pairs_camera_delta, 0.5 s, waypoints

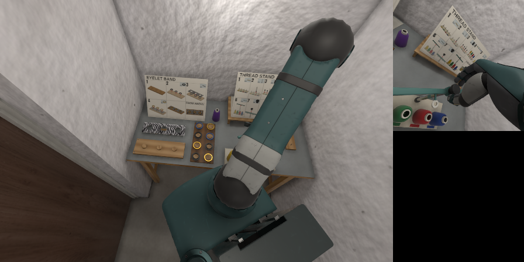R 338 -11 898, 13 56 82, 41 -78 47, 35, tips 15 22 124, 21 71 125, 4 72 126. Base. Camera 1073, 0 -52 -86

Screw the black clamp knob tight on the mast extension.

position x=-4 y=-1 z=-1 rotation rx=-21.9 ry=-9.3 rz=-44.2 grip=-1 thumb thumb_x=+0 thumb_y=+0 thumb_z=+0 index index_x=+0 index_y=+1 index_z=+0 middle middle_x=+0 middle_y=+0 middle_z=+0 | base forward=+0 left=+0 turn_left=+0.0
